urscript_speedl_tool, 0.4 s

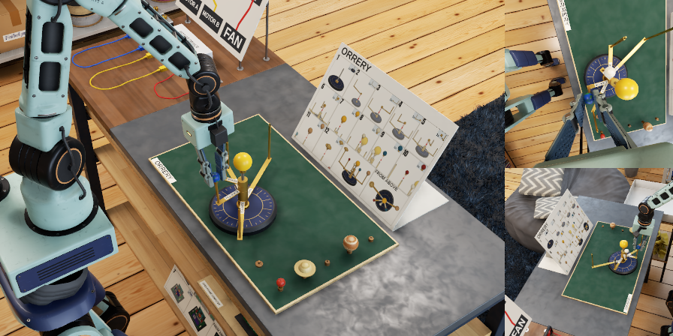R -80 1063 1133, 6 100 4, 81 -7 59, 21. Base. Camera 1242, 0 68 74, 100 -1 0

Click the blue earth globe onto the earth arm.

speedl(in_tool([0.000, 0.000, 0.004, -0.02, 0.00, 0.00]), a=5)
rq_move(255)
set_base([0.000, 0.000, 0.000])
